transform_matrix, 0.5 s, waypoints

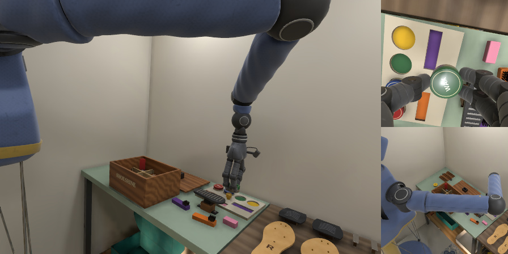R 723 -499 110, -2 0 -100, -100 -2 2, 40, tips 0 -31 176, 15 31 178, -15 32 178. Base. Camera -37 -796 421, 81 58 -11, 58 -81 7
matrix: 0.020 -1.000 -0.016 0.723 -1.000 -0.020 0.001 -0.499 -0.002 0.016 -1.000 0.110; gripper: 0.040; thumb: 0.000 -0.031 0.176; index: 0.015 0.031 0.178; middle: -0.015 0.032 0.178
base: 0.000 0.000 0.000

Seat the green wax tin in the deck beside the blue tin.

matrix: 0.206 -0.979 -0.012 0.825 -0.979 -0.206 -0.003 -0.495 0.000 0.012 -1.000 0.058; gripper: 0.026; thumb: 0.000 -0.022 0.174; index: 0.015 0.026 0.176; middle: -0.015 0.024 0.177
